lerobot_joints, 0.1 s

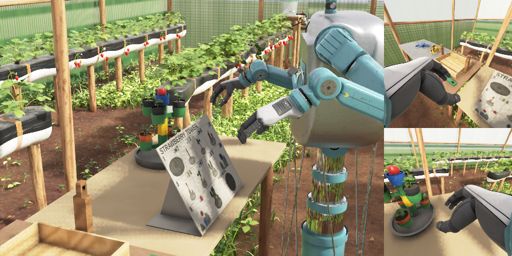R joints -9 34 -2 130 6 -66 88, 443 -308 975, 49 41 -77, 64 -77 0, 48, tips 15 15 124, 21 78 125, 4 78 125. L joints -49 35 74 130 75 -61 48, 280 522 1111, 49 -41 -76, -65 -76 0, 53, tips 15 -13 124, 21 -81 125, 4 -81 125. Torso joints 395. Base. Camera 258 1781 1520, 13 -94 -30, -99 -14 0
{"right_j1.pos": -8.6, "right_j2.pos": 33.7, "right_j3.pos": -1.7, "right_j4.pos": 129.8, "right_j5.pos": 6.3, "right_j6.pos": -66.0, "right_j7.pos": 88.3, "right_grip.pos": 50, "right_thumb_x.pos": 15.2, "right_thumb_y.pos": 15.2, "right_thumb_z.pos": 124.2, "right_index_x.pos": 21.2, "right_index_y.pos": 78.5, "right_index_z.pos": 125.3, "right_middle_x.pos": 4.0, "right_middle_y.pos": 78.4, "right_middle_z.pos": 125.0, "left_j1.pos": -49.1, "left_j2.pos": 35.0, "left_j3.pos": 73.7, "left_j4.pos": 129.5, "left_j5.pos": 75.4, "left_j6.pos": -61.2, "left_j7.pos": 48.2, "left_grip.pos": 55, "left_thumb_x.pos": 15.3, "left_thumb_y.pos": -12.8, "left_thumb_z.pos": 124.3, "left_index_x.pos": 20.8, "left_index_y.pos": -80.6, "left_index_z.pos": 125.3, "left_middle_x.pos": 3.9, "left_middle_y.pos": -81.2, "left_middle_z.pos": 125.4, "t1.pos": 394.8, "forward.pos": 0.0, "left.pos": 0.0, "turn_left.pos": 0.0}

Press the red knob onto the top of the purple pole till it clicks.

{"right_j1.pos": -9.9, "right_j2.pos": 33.8, "right_j3.pos": -1.1, "right_j4.pos": 129.3, "right_j5.pos": 6.6, "right_j6.pos": -64.2, "right_j7.pos": 88.1, "right_grip.pos": 50, "right_thumb_x.pos": 15.4, "right_thumb_y.pos": 14.7, "right_thumb_z.pos": 124.2, "right_index_x.pos": 21.2, "right_index_y.pos": 78.4, "right_index_z.pos": 125.3, "right_middle_x.pos": 3.9, "right_middle_y.pos": 78.3, "right_middle_z.pos": 125.0, "left_j1.pos": -49.1, "left_j2.pos": 35.0, "left_j3.pos": 73.7, "left_j4.pos": 129.5, "left_j5.pos": 75.4, "left_j6.pos": -61.2, "left_j7.pos": 48.2, "left_grip.pos": 56, "left_thumb_x.pos": 15.4, "left_thumb_y.pos": -12.6, "left_thumb_z.pos": 124.3, "left_index_x.pos": 20.8, "left_index_y.pos": -80.9, "left_index_z.pos": 125.3, "left_middle_x.pos": 3.9, "left_middle_y.pos": -81.3, "left_middle_z.pos": 125.4, "t1.pos": 394.8, "forward.pos": 0.1, "left.pos": 0.0, "turn_left.pos": 0.0}
